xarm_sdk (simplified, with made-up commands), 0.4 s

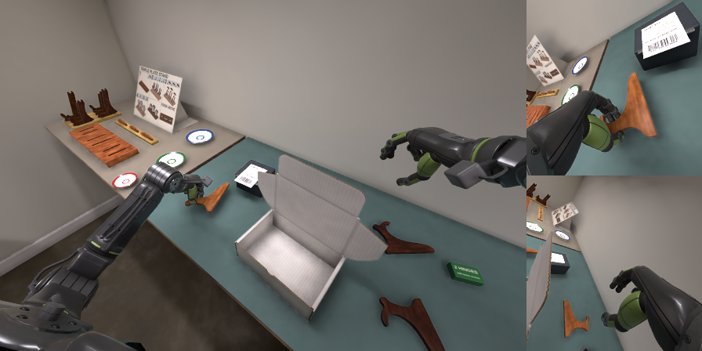R 520 -130 314, 34 22 -91, 78 48 41, 48, tips 15 15 124, 24 78 125, 6 79 125, -10 40 66, -21 39 60. L 496 410 45, -1 0 -100, -96 -29 1, 20, tips 15 -28 124, 24 -63 126, 6 -63 125, -10 -40 60, -21 -40 55. Base. Camera 103 28 591, 71 24 -66, 32 -95 0
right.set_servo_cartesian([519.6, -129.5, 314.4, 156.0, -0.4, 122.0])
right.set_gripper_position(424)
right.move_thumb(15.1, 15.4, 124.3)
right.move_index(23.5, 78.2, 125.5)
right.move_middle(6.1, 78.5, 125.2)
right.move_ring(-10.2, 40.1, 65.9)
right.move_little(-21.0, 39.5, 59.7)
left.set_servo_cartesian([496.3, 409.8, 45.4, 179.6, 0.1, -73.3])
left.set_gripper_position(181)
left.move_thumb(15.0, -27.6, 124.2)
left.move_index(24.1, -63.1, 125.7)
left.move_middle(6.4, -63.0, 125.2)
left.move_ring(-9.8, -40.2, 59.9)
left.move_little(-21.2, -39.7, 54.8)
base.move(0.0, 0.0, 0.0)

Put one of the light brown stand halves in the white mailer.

right.set_servo_cartesian([518.7, -129.7, 314.8, 156.0, -0.4, 121.9])
right.set_gripper_position(427)
right.move_thumb(15.2, 14.9, 124.3)
right.move_index(23.6, 78.0, 125.5)
right.move_middle(5.9, 78.9, 124.9)
right.move_ring(-9.8, 40.2, 65.6)
right.move_little(-20.6, 39.5, 59.2)
left.set_servo_cartesian([447.7, 418.8, 126.3, 180.1, 0.2, -83.0])
left.set_gripper_position(53)
left.move_thumb(16.7, -44.6, 119.4)
left.move_index(22.8, -54.4, 123.2)
left.move_middle(6.3, -55.6, 122.4)
left.move_ring(-9.8, -41.2, 57.6)
left.move_little(-21.3, -40.7, 52.3)
base.move(-0.1, 0.2, 0.0)
